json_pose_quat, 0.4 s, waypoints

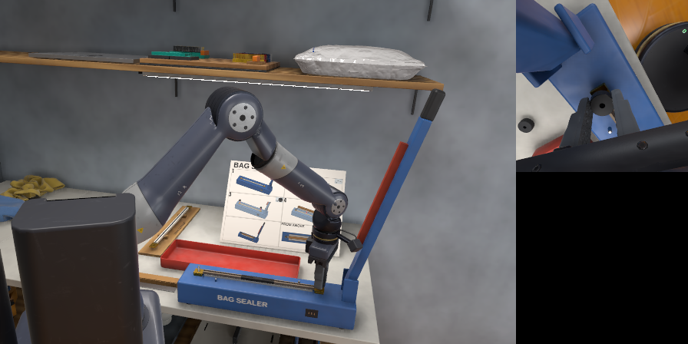R 117 -515 104, -1 0 -100, -73 69 1, 26. Base. Camera -655 -75 685, 90 -30 -32, -30 -95 5
{"arm": {"position": [0.117, -0.515, 0.104], "rotation": [0.003, 0.395, -0.919, -0.003], "gripper": 0.026}, "base": [0.000, 0.000, 0.000]}

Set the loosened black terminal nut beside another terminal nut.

{"arm": {"position": [0.123, -0.517, 0.135], "rotation": [0.000, 0.363, -0.932, -0.004], "gripper": 0.000}}
